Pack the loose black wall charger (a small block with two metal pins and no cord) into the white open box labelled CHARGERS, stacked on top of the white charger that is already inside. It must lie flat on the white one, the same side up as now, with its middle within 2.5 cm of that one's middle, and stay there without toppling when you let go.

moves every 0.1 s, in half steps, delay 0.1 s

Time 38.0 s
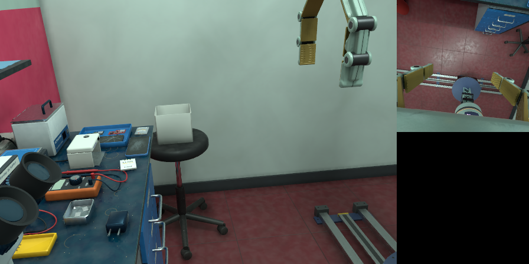C522 R553533403500600500493500600176e623356425

hold
R490504498500496500500
R472510498500490500489
R446518498500478500500
R422526495500466500485
R402530493500456500500
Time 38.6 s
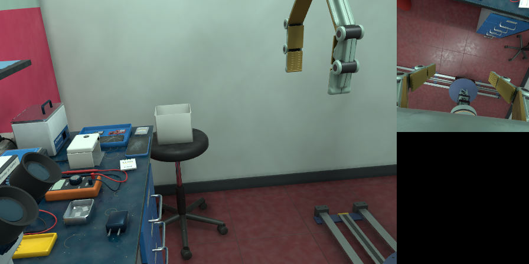C522 R546536403500600500482500598162e618359425

R388536493500452502483
R384538493500452502500
R384538493500452504483
R382538493500452504500
R384536493498452506483
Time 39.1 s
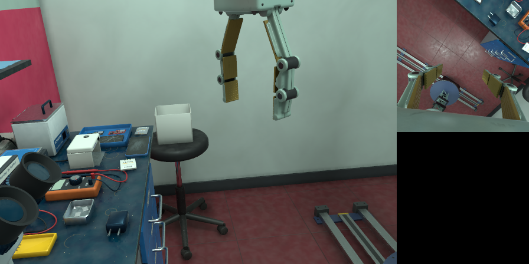C522 R517545402502600500443501582127e596373422

R382538491498452506500
R384540491498452506483
R384542493500452506500
R384542495500452506483
R384546493498452506500
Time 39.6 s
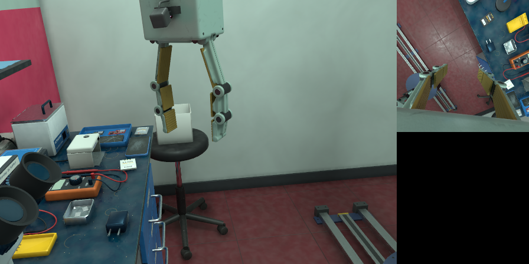C522 R488555401502600500414502550098e576391421

R386550491498452506486
R390552491498454506500
R390556491500454506500
R398562495500464506500
R408566495498476508500
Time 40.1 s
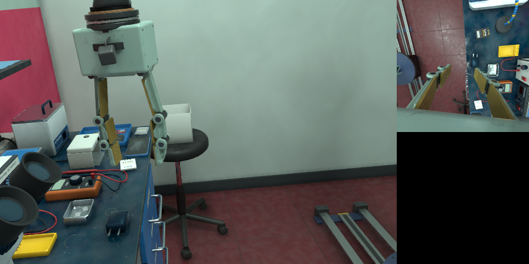C522 R460567400503600501401503511078e556416419

R430558496498488508500
R452546496
R474528496
R488512500
hold
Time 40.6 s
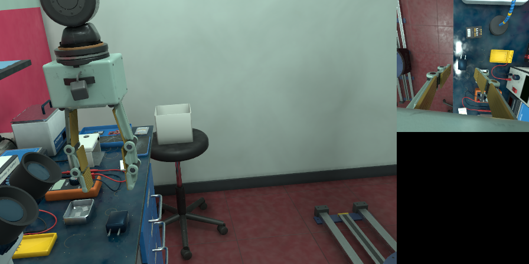C522 R446579399502600500400502503078e546436419

hold
R500504498
R500520498500496500500
R500542498500490500500
R502566498500488500500
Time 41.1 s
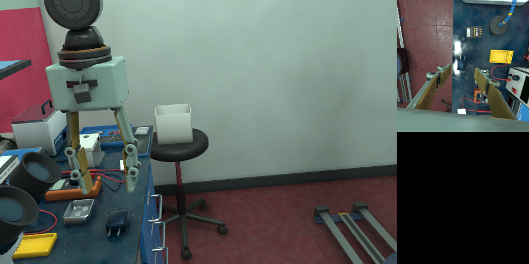C522 R446582399500600500400500501078e546436419

R502572498500488500500
R500564498500492502500
R500548500500496502500
R500534500
R500530500
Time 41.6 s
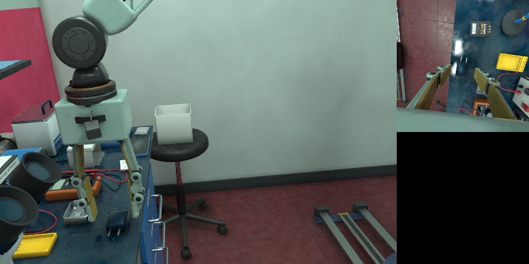C522 R446597399500600500400500494078e542445418

R500522500
hold
hold
hold
R502502500500498500481
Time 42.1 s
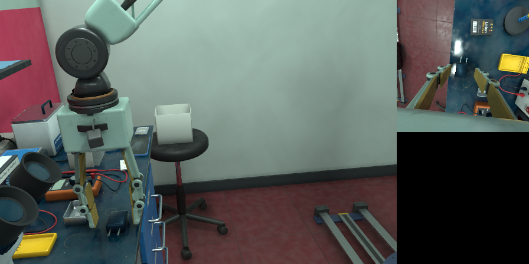C522 R446600399500600500400500494078e541448418

R502504500500498500460
R502504500500498500460
R500502500500500500461
hold
hold
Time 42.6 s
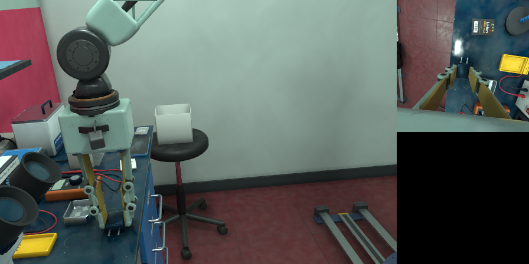C522 R447601399500600500400500493039e541448418

hold
R500496500
R500480500
R502458502
R504428508
R506412520
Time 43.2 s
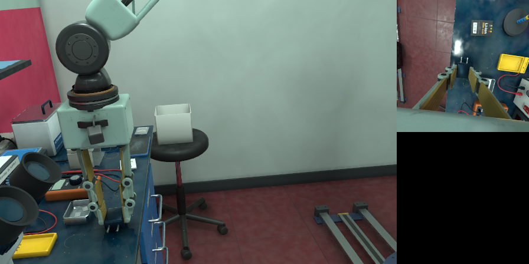C522 R447597399499600500400499493039e542445418

R510416548
R517436578
R523468600
R525486608
R523500610
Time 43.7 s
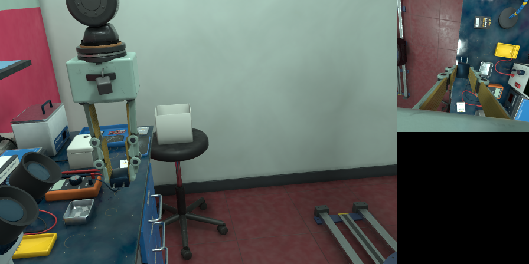C522 R451580413499600500400499493039e548429427

R525502610
R525498612
R525498612502502498500
R525500610
R525500608
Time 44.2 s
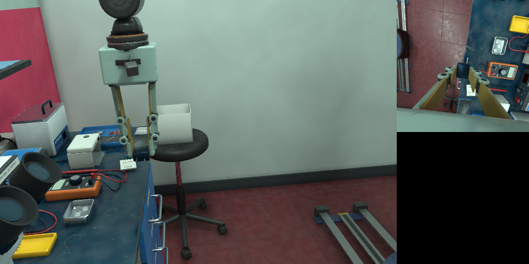C522 R458580441499600499400499493039e550421444

R525498606
R523498602
R517500582
R514500556
R506500528
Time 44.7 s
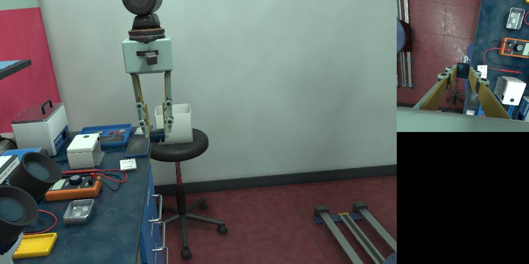C522 R464580467500600499400500494039e553417460

hold
hold
hold
hold
R500500500 B500496500
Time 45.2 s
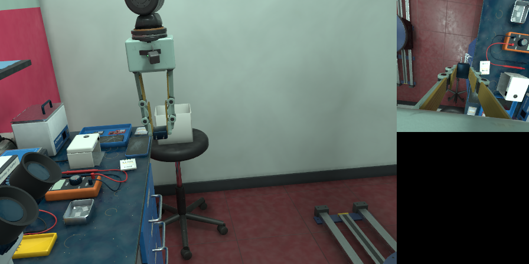C522 R465580471500600500400500494039e553417462

B500490500
B500483500
B500476500
B500468500
B500461500
